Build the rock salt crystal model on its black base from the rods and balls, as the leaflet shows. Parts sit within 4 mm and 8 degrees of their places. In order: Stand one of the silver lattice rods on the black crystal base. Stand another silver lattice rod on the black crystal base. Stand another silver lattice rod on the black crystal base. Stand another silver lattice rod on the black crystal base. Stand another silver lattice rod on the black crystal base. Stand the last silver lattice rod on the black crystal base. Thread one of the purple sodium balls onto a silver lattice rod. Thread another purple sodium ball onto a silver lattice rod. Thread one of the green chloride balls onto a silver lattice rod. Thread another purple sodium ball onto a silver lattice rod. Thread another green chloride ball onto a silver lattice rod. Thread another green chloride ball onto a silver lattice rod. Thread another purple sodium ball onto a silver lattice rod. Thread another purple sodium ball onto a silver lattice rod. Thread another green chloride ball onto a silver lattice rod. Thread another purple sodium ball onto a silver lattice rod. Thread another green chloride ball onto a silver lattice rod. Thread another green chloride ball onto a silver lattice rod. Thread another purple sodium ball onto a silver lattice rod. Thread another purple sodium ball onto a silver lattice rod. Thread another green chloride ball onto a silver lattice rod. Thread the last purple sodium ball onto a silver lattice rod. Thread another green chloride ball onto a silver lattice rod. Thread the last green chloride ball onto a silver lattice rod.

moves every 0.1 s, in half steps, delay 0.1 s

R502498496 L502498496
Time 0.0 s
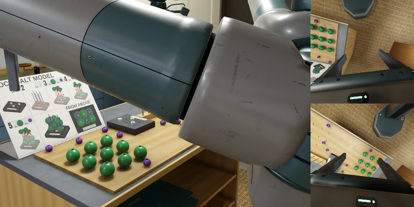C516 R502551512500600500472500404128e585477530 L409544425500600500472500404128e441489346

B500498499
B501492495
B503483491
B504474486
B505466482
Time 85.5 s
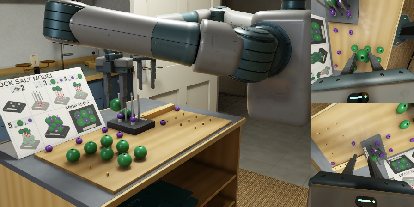C516 R492583599499600500407500463044e577510621 L464580534500600499592500461047e450502453

R584560606500466500500 L508480613502464501500
R584562606500466500500e581536539 L510482614502464501500
R582562605500466500500 L510486614502464501500
R580562605501466498500 L510488614502466501500
R579564602501466498500 L507490611502466501500
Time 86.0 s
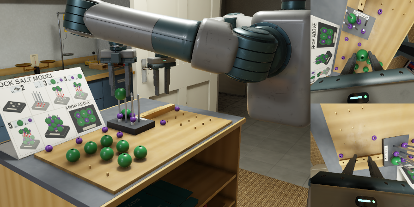C516 R509596622500600500420499441044e596517630 L465577558501600499599499487047e458501476

R576562598503466499500 L506494604502468501500
R571558590502468501500 L506496593501470503500
R557546572502474501500 L504496572503476503500
R542532552502482501500 L504496550503484503500
R525518527 L502496525
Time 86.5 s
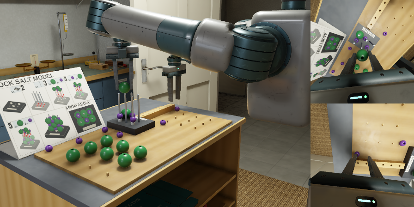C516 R524608641500600500435500424044e608524633 L467576579500600499600500508047e467503494

L500498509502496501500
hold
R501498498
hold
L502498496
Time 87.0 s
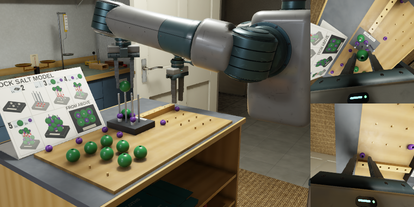C516 R526610644500600500437500422044e609525633 L467576581499600500599500511047e468503495

hold
hold
R498494495
R496494494
hold
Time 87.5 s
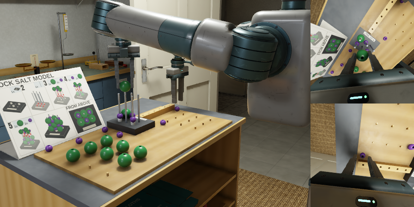C516 R526610644500600500437500422044e609525633 L467576581499600500599501511047e468503495

hold
hold
L500502496
R502498496 L498508495
L498518495
L500528496
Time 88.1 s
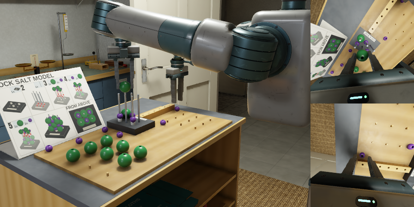C516 R526610643500600500437500422044e609524633 L466577581499600500599501511047e468503495

L500544496
L500562496
L499586497
L501602498
L502614496501500498500
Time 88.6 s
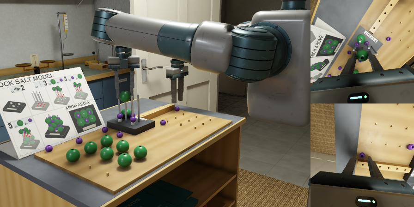C516 R526610643500600500437500422044e609525633 L466592581500600500599500511047e467512496

L502612496
L502594496
L502568496
L502538496
hold
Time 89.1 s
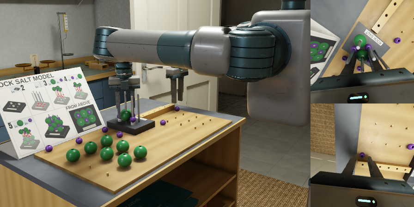C516 R526610643500600500437500422044e609525633 L466610581500600500599500511047e467523497

hold
L499498497500500500510
L499498497500500500508
L501494498
L502482496
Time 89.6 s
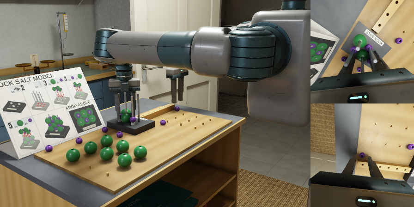C516 R526610643500600500437500422044e609525633 L466611581500600500599500511055e467523497

L502466496e505478509
L500436496e503462503
L502408496
L502384496
L500374496
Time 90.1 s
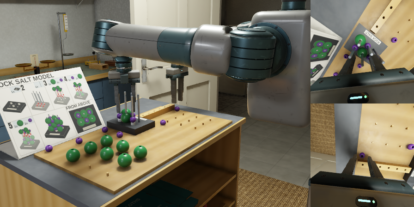C516 R526610643500600500437500422044e609525633 L466597581500600500599500511055e467514496

L498378490500506500500
L495394478500514500500
L487434450500524500500
L477476421498532499500
L469520398498538499500
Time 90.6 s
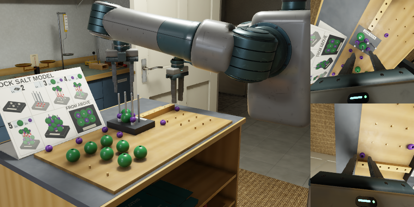C516 R526610644500600500437500422044e609525633 L465579575500600500600500499055e464504489

L467546388498542499509
L468564387500544500500
L471572390500546500500
L471576395500546500500e461540407
L470578396498546499500e468538415
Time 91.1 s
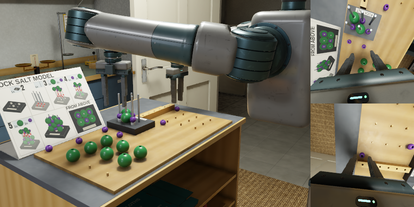C516 R526610643500600500437500422044e609525633 L458592552499600501595501468064e453510468

L472576402498542499500
L475570410498538499500
L481556430500530500500
L486542448500522500500
L494522471
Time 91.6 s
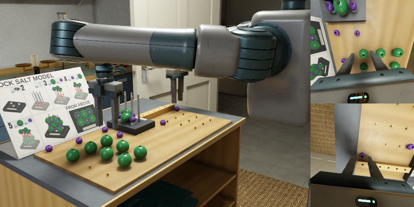C516 R526610643500600500437500422044e609525633 L452605536500600500583501444064e448517453

L499510484498506499500
hold
hold
L501498498
hold
hold
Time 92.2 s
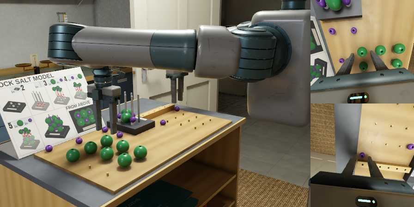C516 R526610643500600500437500422044e609525633 L452607534500600499582500442064e448518451

hold
L499498497
hold
L500498496
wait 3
L501508498
L501520498
L501540498
L501554498
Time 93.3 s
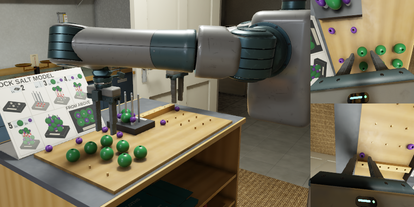C516 R526610643500600500437500422044e609525633 L452609534500600499582500442064e448519452

L501554498
L501542498
L501522498502500501500
L501510498502500501479
L501500498
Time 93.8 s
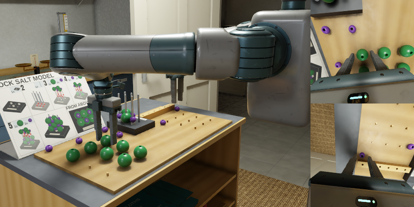C516 R526610643500600500437500422044e609525633 L452618534500600500582500442064e448524452

hold
L501496498
hold
L501496498500500500495
L501494498
L501482498500502500500
L503464499500506500500
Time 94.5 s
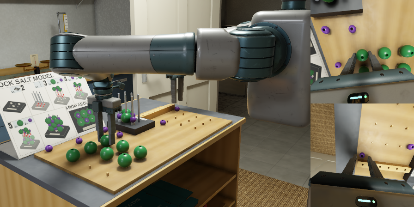C516 R526610643500600500437500422044e609525633 L452618534500600500582500442047e448524452

L507432508500518500500
L514402517500530500500
L525384538500538500500e509442533
L536380556500544500500e515440553
L546390574500546500500e522446576
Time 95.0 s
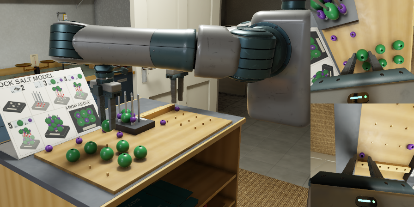C516 R526610643500600500437500422044e609524633 L455599539500600500568500427047e449514455

L553400586500546500500e529452590
L558412595500546500500e536458600
L563420603500546500500
L566432607500546500500
L568442610500546500500
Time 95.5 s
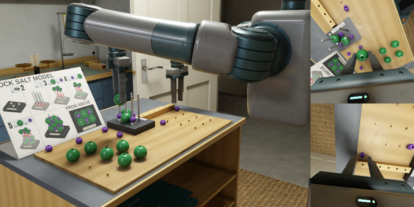C516 R526610643500600500437500422044e609525633 L466580560500600499540499408047e457505475

L568460610502544501500
L566474607502542501500
L553490586502534501500
L537498559502524501500
L521502531
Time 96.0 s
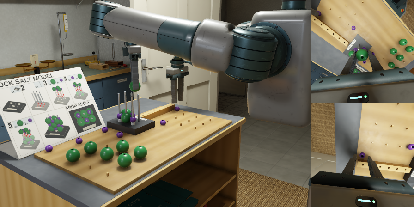C516 R526610644500600500437500422044e609525633 L479575580500600499513499401047e468504495

hold
hold
hold
hold
L502506496
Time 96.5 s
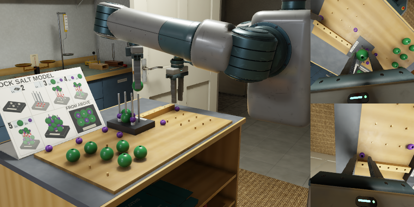C516 R526610643500600500437500422044e609525633 L480576582500600500511500401047e469505497

L502516496
L502528496
L502538496
L501556498
L501574498
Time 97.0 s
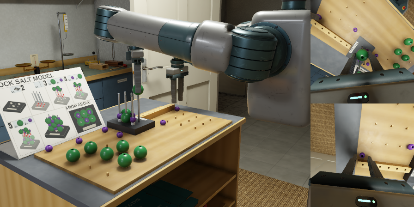C516 R526610643500600500437500422044e609525633 L480582582500600500511500401047e469508497

L501590498
L500600496
L502604496
L502600496e505560513
L502580496e506546511
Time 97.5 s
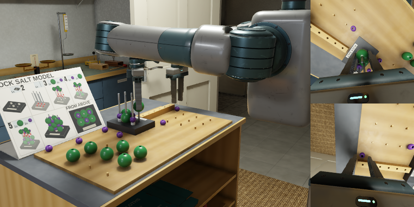C516 R526610643500600500437500422044e609524633 L480603582500600499511499401047e468520499

L501556498
L502532496
hold
hold
L501498498500500500510
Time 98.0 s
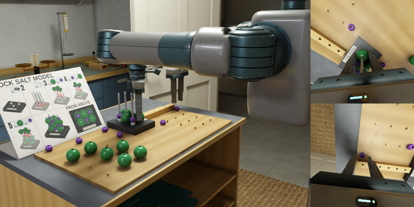C516 R526610643500600500437500422044e609524633 L480611582500600500511500401047e469524499

L501498498500500500508
L499494497
L500482496
L500466496
L502436496
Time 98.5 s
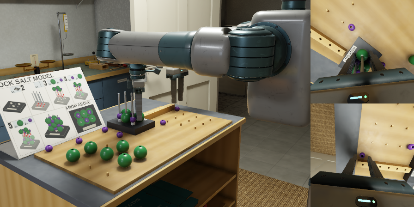C516 R526610643500600500437500422044e609525633 L480609582500600500511500401055e468523499

L502406496
L501382498
L498372495
L490372493
L474384490
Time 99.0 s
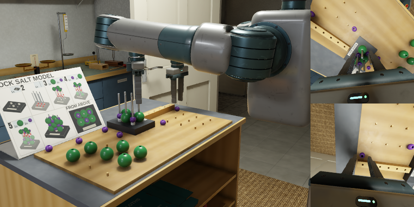C516 R526610643500600500437500422044e609525633 L480586582499600500511500401055e468510497

L440410482501498498500
L408442471
L387480464500496500500
L381514463500496500489
L392552466
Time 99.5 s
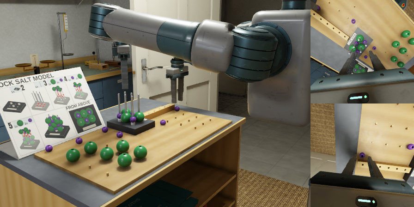C516 R526610643500600500437500422044e609525633 L462575577500600500513500401045e465506491

L408580471500496500500
L431604477
L447616482499496502500
L460620486499496502500
L470614489
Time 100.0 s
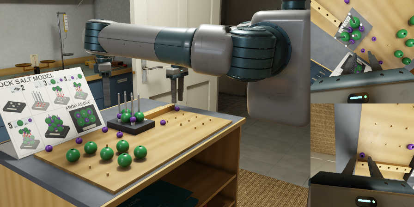C516 R526610643500600500437500422044e609525633 L447594574501600500515500401044e462516489

L482590492
L490564493502498501500
L495534496
hold
hold
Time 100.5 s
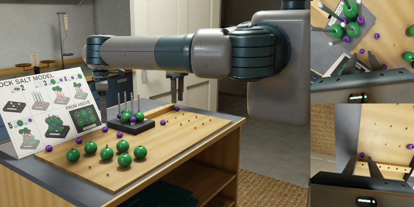C516 R526610643500600500437500422044e609524633 L444610573500600500517500401044e462527490

hold
hold
L502508496e507502514
L502520496e508510512
L503540497
L503554497
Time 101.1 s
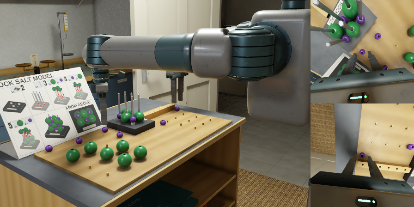C516 R526610643500600500437500422044e609525633 L444613573500600500517500401044e463528490

L502552496
L502540496
L501522498
L502510496500500500479
hold
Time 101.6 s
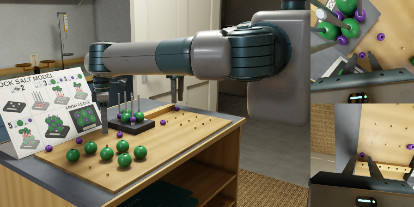C516 R526610643500600500437500422044e609525633 L444621573500600500517500401044e463533491

L502496496
hold
hold
L501496498500500500496
L502494496
L502482496
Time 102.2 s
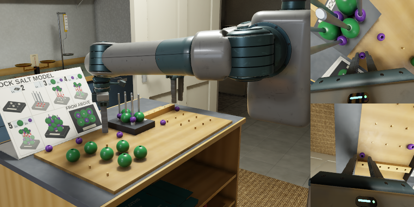C516 R526610643500600500437500422044e609525633 L444621573501600500517499401025e464533492

L502466496502502501500
L505434498
L513404501500504500500
L524382504
L537374510498504499500
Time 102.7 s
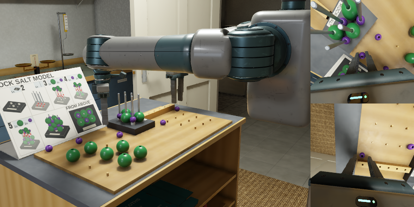C516 R526610643500600500437500422044e609525633 L445610573500600500515500401025e462528490

L554374516500504500500
L568380520500506500500
L577394524
L581410526499504497500
L573438522499504497500
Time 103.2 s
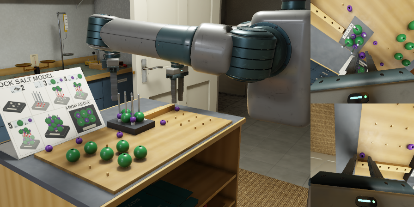C516 R526610643500600500437500422044e609525633 L459583578500600500512500401025e465511493

L556464517
L534484507
hold
hold
R500496496500498500500
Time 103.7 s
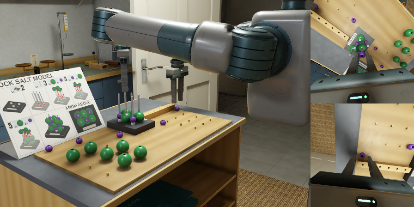C516 R526610643500600500437500422044e609525633 L466579581501600500511500401025e467508495

hold
L501498498
R501498498
R501502498 L499500497
R501512498 L497506497
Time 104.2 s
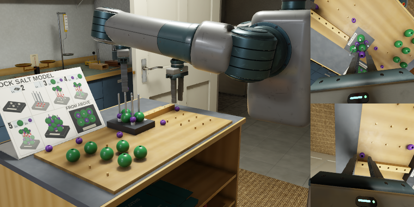C516 R526610643500600500437500422044e609525633 L466579581501600500511500401025e467508495

R501530498 L497512497
R501550498e482520496 L500520496
R502556496e482526496 L500532496
R501548498 L502550496
R502532496 L500570496
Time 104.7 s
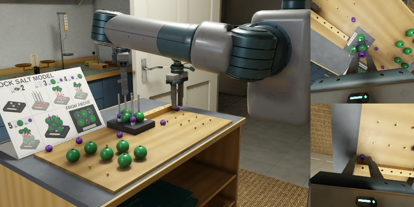C516 R526619643500600500438500422044e607528633 L466585581501600500511500401025e466511495

L500588496
R501502498500500500479 L502590496
L502576496e505542513
L501548498
R500496496 L501524498
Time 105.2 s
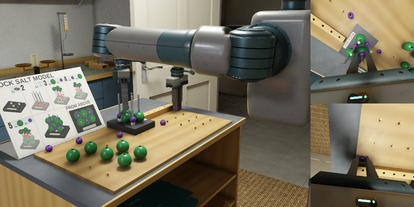C516 R526621644500600500438500422025e607529633 L466601581501600499511499401025e466520496

L502508496
hold
R500490496500502500500 L502498496502500501510
R500476496500504500500
R491456485500510500500 L502490496
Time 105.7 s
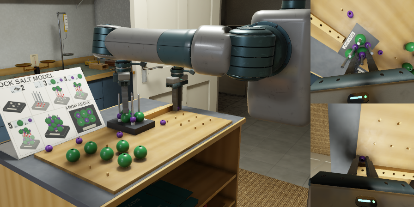C516 R525620643500600500437500422025e607529633 L466602581500600500511500401035e466521496

R480436471500518500500 L500476496500500500500
R466424449500524500500 L500450496
R454420433500528500500 L499420497
R444422420500530500500 L498394490
R439428413500532500500 L499382478
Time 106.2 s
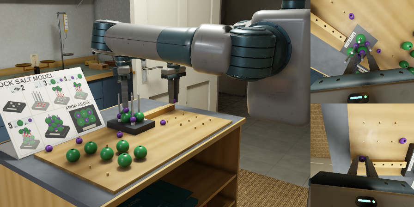C516 R518606634500600500425500434025e602522632 L466591581500600500511500401035e466514495

R437432407500534500500 L496394452500498500500
R432438403500532500500e420466472 L492420422
R431442400500532500500 L486460395
R429446400498532499500 L486498377498498499500
R429448400498532499500 L484526372498496499530
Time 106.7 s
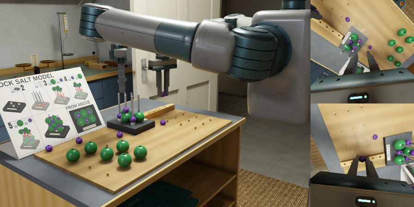C516 R504593614500600500411500454025e588515627 L464577565500600501512501401035e458505479

R429450400498534499500 L486546371e454518389
R430452402500532500500 L486554373e459522387
R431454400500532500500 L487558375499498497500e466526392
R434458404499530502500 L488560378
R438462410499528502500 L488562378498496499500
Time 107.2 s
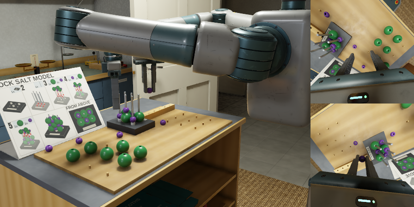C516 R489584594500600500403500476025e571509617 L460588539500600500514500401065e450509455

R447468423499524502500 L489562379
R459474440500520500500 L489564380
R474482460500514500500 L489562385500498500500
R488490479 L490558392
L491550408498498499500
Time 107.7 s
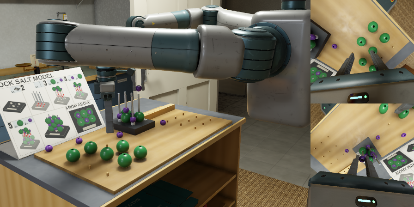C516 R480579582500600500401500489025e561506610 L457601515500600501516501401065e447517432

L495538429498498499500
L498524455e502512466
Le501502487
L501502492
hold
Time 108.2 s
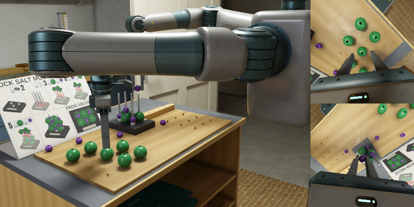C516 R480579582500600500401500489025e561507610 L456607505500600500516500401065e447519423

hold
hold
hold
R504498502 L504498502
R505498502 L505498502
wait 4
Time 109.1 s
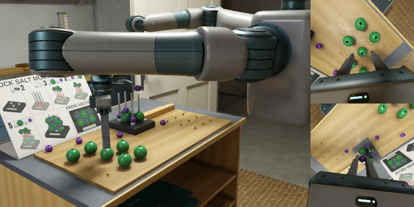C516 R480579582500600500401500489025e561507610 L456607505500600500516500401065e447519423

R503506499 L502508501
R503516499 L502520501
R504528500 L502540501
R504534500 L502552501
R503550499 L502552501
R503566499e492534499 L503540499
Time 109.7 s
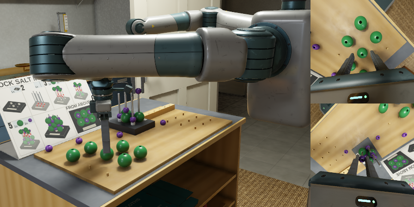C516 R481584582500600500401500489025e561510610 L456614505501600500516500401065e447523424

R503580499 L503524499
R503584499 L503510499502500501479
R503572499
R503554499 L503496499
hold
